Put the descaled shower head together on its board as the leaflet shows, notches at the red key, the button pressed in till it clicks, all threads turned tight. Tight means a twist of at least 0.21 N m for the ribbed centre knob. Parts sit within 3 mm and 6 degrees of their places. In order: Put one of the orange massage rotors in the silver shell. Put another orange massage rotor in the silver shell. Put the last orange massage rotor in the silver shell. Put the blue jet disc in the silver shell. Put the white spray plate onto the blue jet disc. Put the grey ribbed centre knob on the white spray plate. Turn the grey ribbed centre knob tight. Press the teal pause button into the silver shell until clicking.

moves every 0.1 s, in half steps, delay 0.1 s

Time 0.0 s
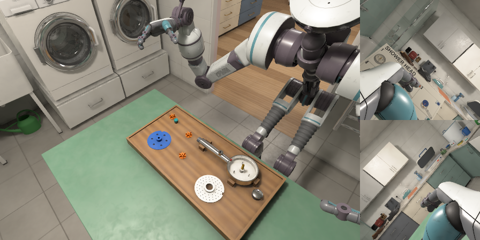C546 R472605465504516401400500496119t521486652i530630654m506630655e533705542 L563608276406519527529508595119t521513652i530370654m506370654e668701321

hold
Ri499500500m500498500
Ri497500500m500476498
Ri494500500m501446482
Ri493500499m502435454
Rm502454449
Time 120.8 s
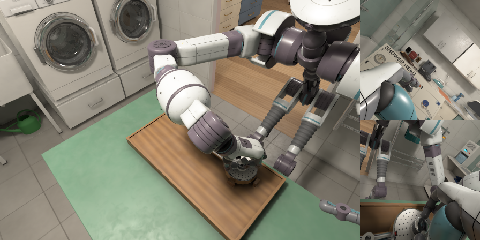C546 R544659346505600499598495520018t523532633i526585635m509554591e480612440 L562608275406519527529508596119t521513652i530370654m506370654e669700322

R504498501503394503500e553472403
R504500501505406504500e551446422
R502498501505426504500m500500501e547416443
R501496502503446503500e541406460
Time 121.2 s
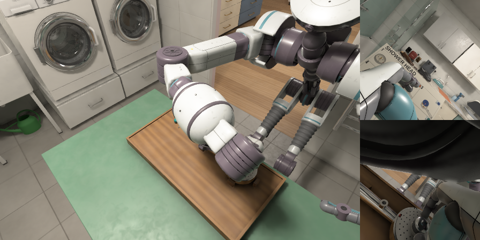C546 R544659346505600503558495581018t524532633i526585635m509554592e490606421 L563608275406519527529507596119t521513652i530370654m506370654e669701322

R501500502501468502500
Re511474491
hold
hold
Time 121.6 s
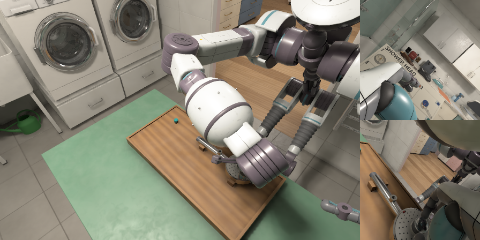C546 R545659347502600505535495594018t524532633i526586635m509554593e495594416 L563608276406519527529508595119t521513652i530370654m506370654e669701322

R497496503e501486504
R494496506499500502500t500501500e500482506
Rt500505500e501486502
R498502501500502500500
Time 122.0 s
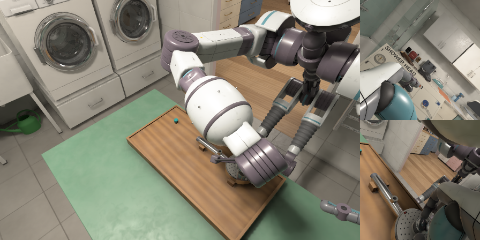C546 R544658347502600505535495594018t524532633i526586635m509554593e495591417 L563608276406519527529508595119t521513652i530370654m506370654e669701322

Rt500499500
R500502500500504500500t500500499i500497499m500500499
R500500500500518500500t501503498i501494498m500500496
R500500500500538500500t501507497i501492497e485500523
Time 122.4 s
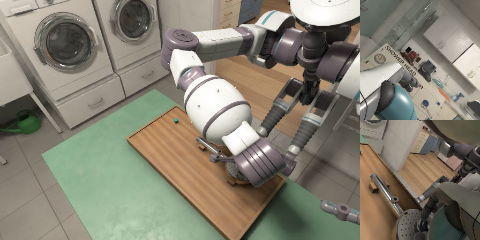C546 R543659347502600505536495593016t524534633i526585635m509554593e495591417 L563608275406519527529508595119t521513652i530370654m506370654e669701322

R498500499500564500500m500500496e476496539
R498498499500584500500t501507498i501493498m500500496
R498500499500600500500m500500496e455498580
R497498497498610499500m500500496e451490598
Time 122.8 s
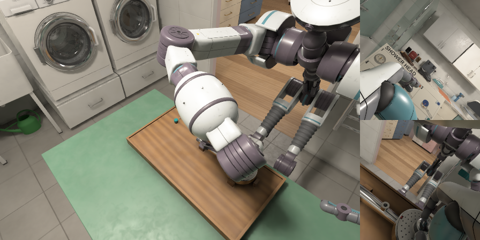C546 R544659347502600504570495571012t524535632i526582634m509554587e491591424 L563608275406519527529507595119t521513652i530370654m506370654e669701322

R496498499496614499500m500500496e453480611
R496500499497614497500m500500496e459472621
R496500499497614497500
R496500499496612499500m500501497e484440614
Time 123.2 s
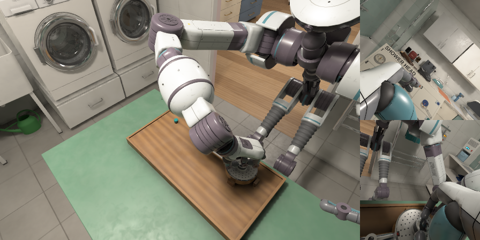C546 R543659346503600502600497500012t525536632i526582634m509554582e482587445 L563608276406519527529508595119t521513652i530370654m506370654e669701322

R496500501496598499500
R496498501496580499500e516418563
R496502501496570499500
R496502499498558501500e534414527
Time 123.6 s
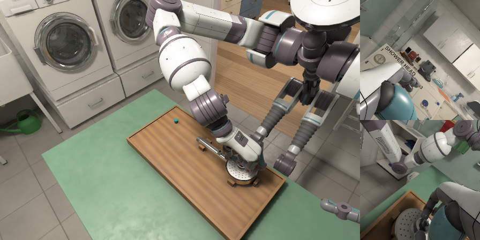C546 R543659347504600499577496436013t525536632i526582634m509555579e482573462 L563608276406519527529508595119t521513652i530370654m506370654e669701322

R498502499498544501500e532432512
R498502499498536499500e532440504
R496502499498532499500e540434498
R496502501499532502500e550428488
